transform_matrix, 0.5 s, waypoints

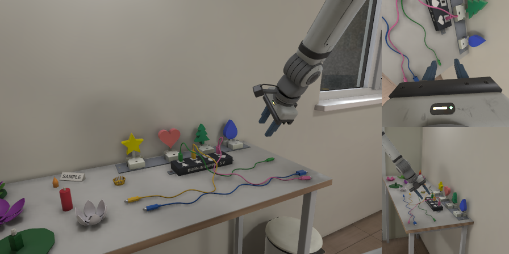R 583 -8 151, 60 1 -80, 80 -8 60, 44. Camera -40 432 339, 93 -28 -25, -29 -96 -2
matrix: 0.059 0.799 0.598 0.583 0.997 -0.079 0.007 -0.008 0.052 0.596 -0.801 0.151; gripper: 0.044

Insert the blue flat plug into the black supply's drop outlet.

matrix: 0.150 0.923 0.354 0.522 0.863 0.053 -0.503 -0.097 -0.482 0.381 -0.789 0.118
